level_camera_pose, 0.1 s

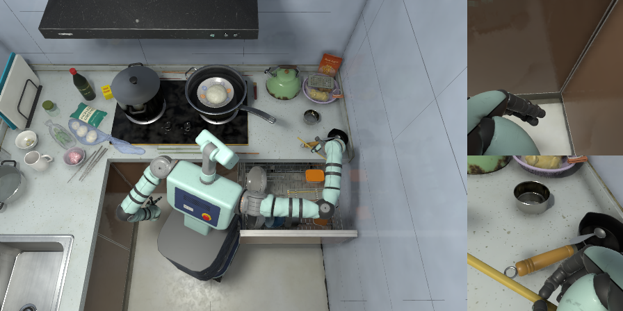R 417 1472 722, -58 81 0, 57 41 71, 0, tips 14 30 91, 16 46 92, 6 37 56. L -500 1954 596, 27 61 74, 84 -53 14, 81, tips 13 10 103, 18 -89 104, 3 -89 105. Base. Camera 2390, 0 91 42, 100 0 0
R604868431442581500557541571000t500500500i500500500m500500500 L375989399527561574584447514081t500500500i500500500m500500500 B500500500

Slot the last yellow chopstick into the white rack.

R604875421441580491547543577000t500502499i500498499
